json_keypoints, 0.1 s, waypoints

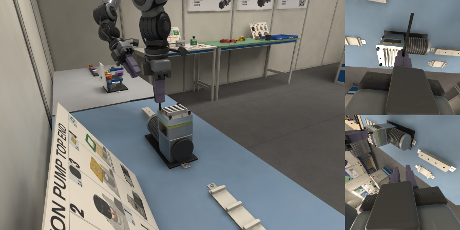R 299 -293 227, 0 71 -70, 0 -70 -71, 20. L 406 -51 201, 0 0 -100, -47 -88 0, 4. Base. Camera 854 408 434, -67 -61 -42, -66 75 -3
{"right": {"points": [298.7, -377.7, 311.7, 298.9, -278.6, 241.2, 298.7, -306.5, 213.1]}, "left": {"points": [405.4, -51.0, 321.4, 399.8, -61.9, 201.4, 411.3, -40.4, 201.4]}, "base": [0.0, 0.0, 0.000]}

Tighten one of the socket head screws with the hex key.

{"right": {"points": [299.1, -377.0, 312.8, 299.1, -278.1, 242.1, 299.3, -306.1, 214.0]}, "left": {"points": [405.6, -50.9, 314.0, 400.6, -59.6, 194.0, 410.7, -42.4, 194.0]}, "base": [0.2, 0.3, -0.001]}
